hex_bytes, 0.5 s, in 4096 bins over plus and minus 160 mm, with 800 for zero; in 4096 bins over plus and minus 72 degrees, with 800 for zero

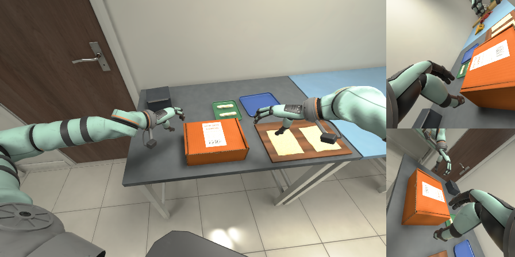R 223 388 335, -21 97 16, -82 -26 51, 62, tips 13 2 105, 18 77 105, 3 76 105. L -79 428 397, 30 91 30, -64 42 -64, 40, tips 13 -13 105, 18 -65 105, 4 -66 106. Base. Head 20 42. Camera 1360, -3 76 65, 100 4 0

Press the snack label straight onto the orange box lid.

76C70A76C7BB80783B3AA8008008008008008008008008007FE7FF802800800800820800800800800800800800800800800800800800800
